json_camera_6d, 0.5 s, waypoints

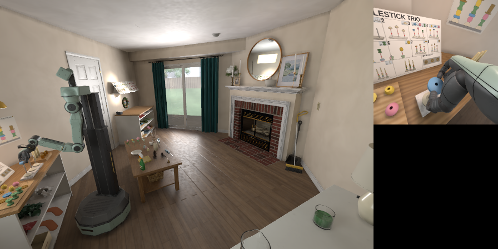R -1530 362 1454, -8 100 -2, -91 -6 41, 25, tips 22 26 129, 22 86 130, 8 54 76, -13 51 68. Base. Camera 853, -4 -96 -29
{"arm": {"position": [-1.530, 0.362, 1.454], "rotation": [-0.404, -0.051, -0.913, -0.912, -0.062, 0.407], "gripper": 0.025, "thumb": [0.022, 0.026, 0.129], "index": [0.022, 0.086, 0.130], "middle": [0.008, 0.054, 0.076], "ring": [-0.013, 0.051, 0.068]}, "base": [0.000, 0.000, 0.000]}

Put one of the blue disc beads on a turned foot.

{"arm": {"position": [-1.528, 0.403, 1.467], "rotation": [-0.404, -0.051, -0.913, -0.911, -0.063, 0.407], "gripper": 0.010, "thumb": [0.023, 0.035, 0.127], "index": [0.023, 0.077, 0.128], "middle": [0.008, 0.053, 0.076], "ring": [-0.013, 0.051, 0.068]}, "base": [0.000, 0.000, 0.000]}
